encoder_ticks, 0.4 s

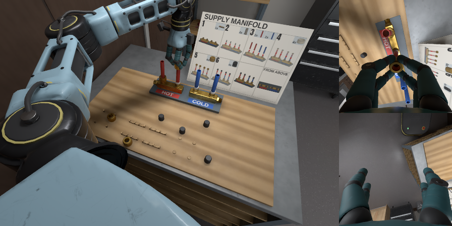R joints 150 54 -130 92 -58 102 119, 447 -320 360, 0 0 -100, 0 100 0, 112, tips 19 -66 131, 19 66 131, -19 66 131, -19 -66 131. L joints 86 63 -77 83 -93 99 25, 513 394 179, 0 0 -100, 100 10 0, 2, tips 19 11 131, 19 -8 131, -19 -9 131, -19 12 131. Torso joints 730. Base. Head 44 53. Camera 107 52 562, 43 42 -80, 69 -72 0
3756,2659,572,3093,1388,3205,3407,112,19,-66,131,19,66,131,-19,66,131,-19,-66,131,3026,2767,1170,2996,990,3173,2334,2,19,11,131,19,-8,131,-19,-9,131,-19,12,131,730,0,0,2048,2545,2649

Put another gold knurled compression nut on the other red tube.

3756,2659,572,3093,1388,3205,3407,112,19,-66,131,19,66,131,-19,66,131,-19,-66,131,3006,2771,1165,3002,985,3149,2335,0,18,6,129,21,2,127,-17,0,127,-17,1,127,730,0,0,2048,2545,2649
